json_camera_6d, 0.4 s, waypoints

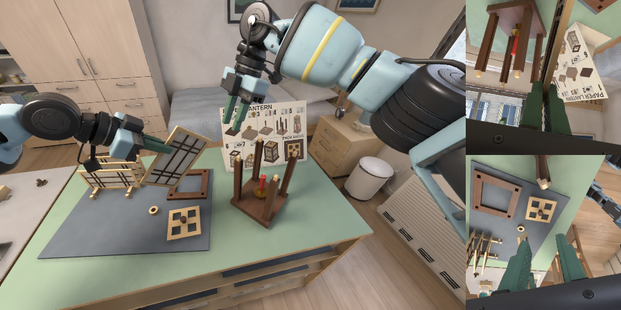R -3 -85 446, -30 83 47, 61 55 -57, 32. L -173 -19 446, 65 23 72, -46 -63 62, 5. Base. Camera 607, 0 -75 -66
{"right": {"position": [-0.003, -0.085, 0.446], "rotation": [0.734, -0.119, 0.668, 0.611, 0.546, -0.573], "gripper": 0.032}, "left": {"position": [-0.173, -0.019, 0.446], "rotation": [-0.604, 0.738, 0.303, -0.464, -0.634, 0.619], "gripper": 0.005}, "base": [0.000, 0.000, 0.000]}

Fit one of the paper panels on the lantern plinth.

{"right": {"position": [-0.026, -0.112, 0.414], "rotation": [0.742, 0.063, 0.667, 0.529, 0.557, -0.640], "gripper": 0.032}, "left": {"position": [-0.115, -0.030, 0.417], "rotation": [-0.440, 0.818, 0.370, -0.513, -0.568, 0.644], "gripper": 0.000}, "base": [0.000, 0.000, 0.000]}
